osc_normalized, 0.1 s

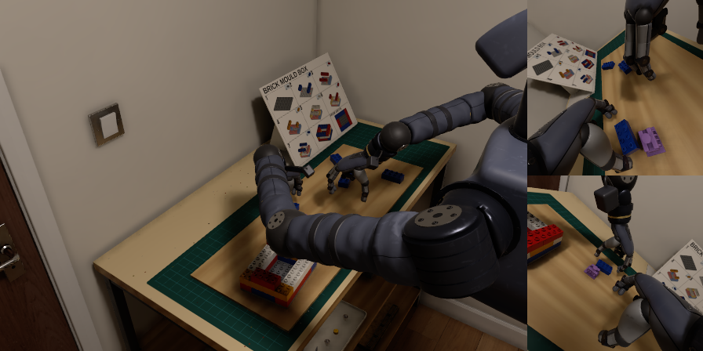R 480 -172 106, 0 0 -100, 98 20 0, 74, tips 15 2 124, 23 91 125, 6 91 125, -10 40 66, -21 39 60. L 622 -94 58, -1 0 -100, -31 95 1, 80, tips 15 1 124, 23 -95 125, 7 -95 125, -10 -40 66, -21 -39 60. Camera -76 727 852, 58 -60 -55, -73 -68 -4

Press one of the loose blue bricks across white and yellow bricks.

[0.000, 0.000, 0.000, 0.000, 0.000, 0.000, -0.56, 0.000, 0.000, 0.000, 0.000, 0.000, 0.000, 0.000, 0.000, 0.000, 0.000, 0.000, 0.000, 0.000, 0.000, 0.000, 0.000, 0.000, 0.000, 0.000, 0.000, 0.000, -0.67, 0.000, 0.000, 0.000, 0.000, 0.000, 0.000, 0.000, 0.000, 0.000, 0.000, 0.000, 0.000, 0.000, 0.000, 0.000]
